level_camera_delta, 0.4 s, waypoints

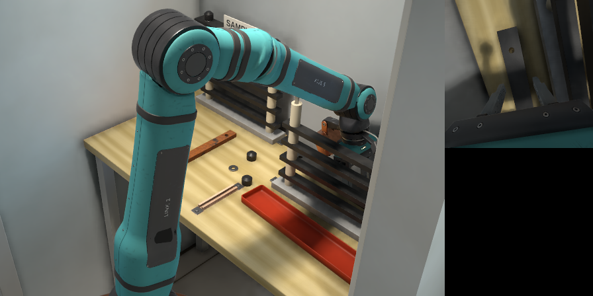R 342 901 1137, 13 98 -16, -76 0 -65, 57. Camera 945, 0 57 82, 100 0 0

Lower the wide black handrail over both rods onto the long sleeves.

R499527502501500500500
